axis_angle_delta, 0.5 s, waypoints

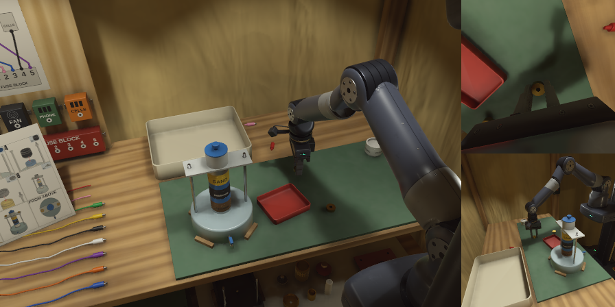R 643 82 844, 0 0 -100, 98 -20 0, 25. Base. Camera -299 498 1761, 75 -16 -64, -24 -97 -5

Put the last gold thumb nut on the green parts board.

position: 0.0 0.0 -1.7; rotation: -0.06 0.17 0.98 0.1; gripper: 2.0
